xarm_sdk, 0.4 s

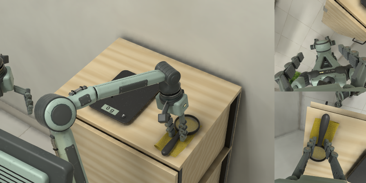R 360 -497 24, -6 -12 -99, 69 71 -13, 29. L 407 -3 164, 0 0 -100, 0 -100 0, 116. Camera -560 -248 1112, 72 -10 -69, -17 -98 -4
right.set_servo_cartesian([360.1, -496.9, 24.4, -172.6, 2.6, 136.1])
right.set_gripper_position(210)
left.set_servo_cartesian([407.2, -3.4, 164.4, 179.9, 0.0, 0.0])
left.set_gripper_position(850)

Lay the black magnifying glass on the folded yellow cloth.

right.set_servo_cartesian([361.9, -494.2, 57.4, -172.5, 2.6, 136.1])
left.set_servo_cartesian([407.2, -3.4, 164.3, 180.0, 0.0, 0.0])
